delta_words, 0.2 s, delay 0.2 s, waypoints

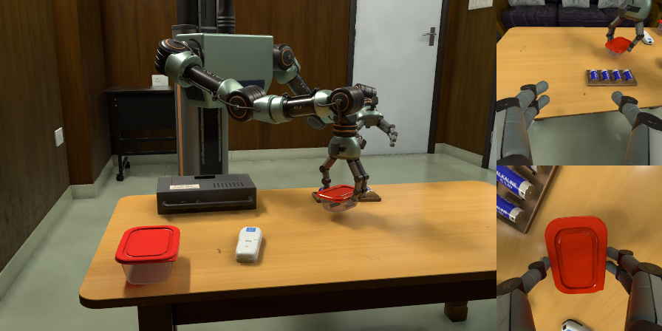R 246 349 1119, 0 100 0, 66 0 -75, 80, tips 0 -51 146, 12 46 147, -12 46 147. L 416 274 1424, 0 56 -83, -100 0 0, 94, tips 0 58 146, 12 -53 147, -12 -53 147. Base. Camera 420, 0 24 97, 100 0 0

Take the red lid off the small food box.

R right 13 up 8 away 16 ccw 20 close 14t500520499i500485499m500485499 L right 0 close 21t500485501i500515500m500515500 B501500500
